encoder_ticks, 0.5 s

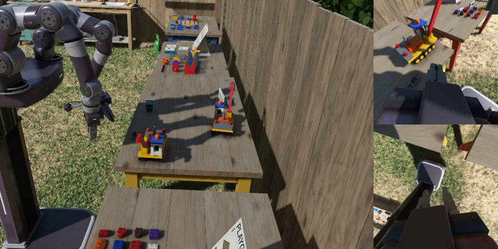R joints 5 17 54 94 24 25 -53, 347 -176 993, -12 18 -98, 41 -89 -21, 34. L joints 1 51 48 108 -39 -77 -40, 370 60 953, 58 -60 -55, -80 -53 -27, 6. Torso joints 871. Base. Camera 731 -1386 1677, 1 89 -46, 100 1 4
2104,2245,2660,3116,2317,2327,1450,34,2062,2632,2596,3281,1609,1170,1596,6,871,0,0,2048

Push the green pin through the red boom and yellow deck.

2034,2247,2717,3024,2414,2417,978,34,2070,2938,2237,3244,1172,1252,1895,0,869,0,0,2048
